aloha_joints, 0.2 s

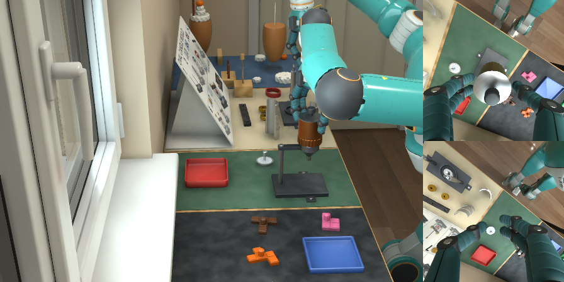R joints 137 87 -79 122 125 -97 -62, 379 -211 251, -10 4 -99, -63 77 9, 21, tips 0 -20 145, 12 18 146, -12 18 146. L joints 125 46 -67 112 -75 97 -148, 398 9 185, 0 0 -100, -44 90 0, 65, tips 0 42 146, 12 -40 147, -12 -40 147. Torso joints 359. Base. Camera 651 1365 836, -1 -89 -46, -100 2 -2
[2.177, 0.796, -1.170, 1.959, -1.306, 1.685, -2.575, 0.52, 0.000, 0.042, 0.146, 0.012, -0.040, 0.147, -0.012, -0.040, 0.147, 2.388, 1.516, -1.373, 2.126, 2.177, -1.690, -1.079, 0.17, 0.000, -0.020, 0.145, 0.012, 0.018, 0.146, -0.012, 0.018, 0.146, 0.359, 0.000, 0.000, 0.000]

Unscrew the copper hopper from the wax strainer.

[2.154, 0.794, -1.183, 1.974, -1.334, 1.668, -2.570, 0.35, 0.000, 0.030, 0.146, 0.012, -0.028, 0.147, -0.012, -0.028, 0.147, 2.388, 1.515, -1.372, 2.126, 2.177, -1.690, -1.078, 0.17, 0.000, -0.020, 0.145, 0.012, 0.019, 0.146, -0.012, 0.019, 0.146, 0.359, 0.000, 0.000, 0.000]
